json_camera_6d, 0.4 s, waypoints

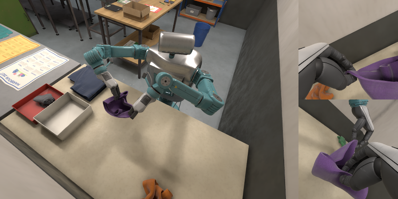R -182 -20 756, 8 75 65, 63 47 -62, 8, tips 15 38 123, 21 60 125, 4 61 125. L -81 68 680, -44 53 72, 45 -56 69, 0, tips 17 -41 123, 22 -55 125, 5 -53 123. Base. Camera 1684, 7 -61 -79
{"right": {"position": [-0.182, -0.020, 0.756], "rotation": [0.775, -0.460, 0.434, 0.627, 0.471, -0.620], "gripper": 0.008, "thumb": [0.015, 0.038, 0.123], "index": [0.021, 0.060, 0.125], "middle": [0.004, 0.061, 0.125]}, "left": {"position": [-0.081, 0.068, 0.680], "rotation": [-0.775, -0.632, -0.011, 0.450, -0.563, 0.693], "gripper": 0.000, "thumb": [0.017, -0.041, 0.123], "index": [0.022, -0.055, 0.125], "middle": [0.005, -0.053, 0.123]}, "base": [0.000, 0.000, 0.000]}

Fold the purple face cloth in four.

{"right": {"position": [-0.182, -0.020, 0.756], "rotation": [0.774, -0.460, 0.434, 0.628, 0.471, -0.620], "gripper": 0.025, "thumb": [0.015, 0.025, 0.124], "index": [0.021, 0.067, 0.125], "middle": [0.004, 0.068, 0.125]}, "left": {"position": [-0.078, 0.061, 0.674], "rotation": [-0.775, -0.632, -0.012, 0.449, -0.564, 0.693], "gripper": 0.000, "thumb": [0.018, -0.058, 0.115], "index": [0.020, -0.043, 0.119], "middle": [0.005, -0.051, 0.122]}, "base": [0.000, 0.000, 0.000]}
